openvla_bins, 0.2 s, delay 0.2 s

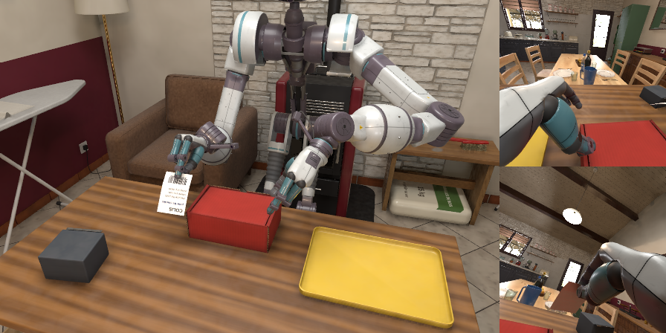R -195 21 1029, -22 82 -52, -31 -57 -76, 0, tips 21 49 152, 25 65 155, 9 55 79. L 64 86 981, -59 71 38, 13 -38 92, 50, tips 21 -10 153, 21 -106 155, 9 -55 93. Base. Camera 699, -1 -88 -48

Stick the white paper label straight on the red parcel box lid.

159 125 135 126 130 130 0 128 128 128 128 128 128 128 128 128 128 128 128 128 128 128 106 128 128 128 128 128 128 128 128 128 128 128 128
